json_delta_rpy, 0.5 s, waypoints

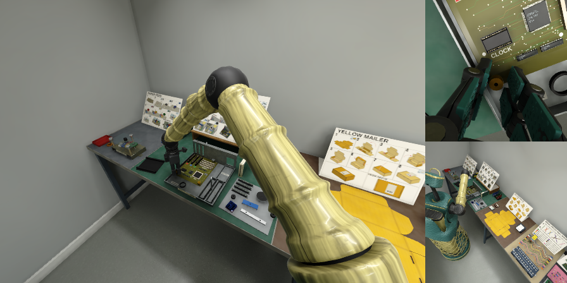R 835 84 44, 1 0 -100, -98 -19 -1, 24. Base. Head -10 35. Camera 137 -15 728, 81 -14 -57, -17 -98 0

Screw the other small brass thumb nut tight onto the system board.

{"arm": {"position": {"x": -0.1, "y": -0.1, "z": 0.0}, "rotation": {"roll": 0.0, "pitch": 0.0, "yaw": 63.5}}, "base": {"forward": 0.2, "left": 0.0, "turn_left": 0.0}, "head": {"pan": 0.1, "tilt": 0.0}}
